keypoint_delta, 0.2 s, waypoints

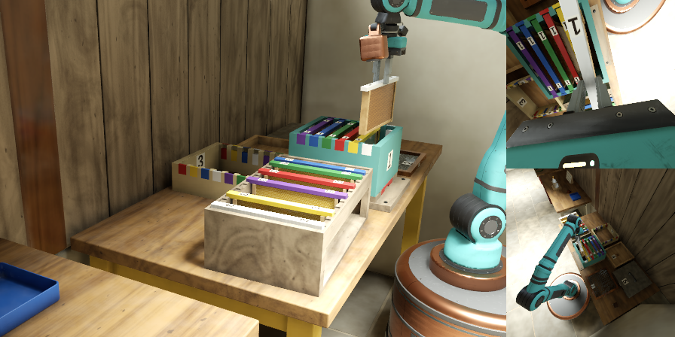R 374 249 1566, 0 100 -1, 83 0 -55, 19. Camera 609, 1 32 95, 100 -3 0

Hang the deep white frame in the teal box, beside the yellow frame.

R518508523516500491486500515
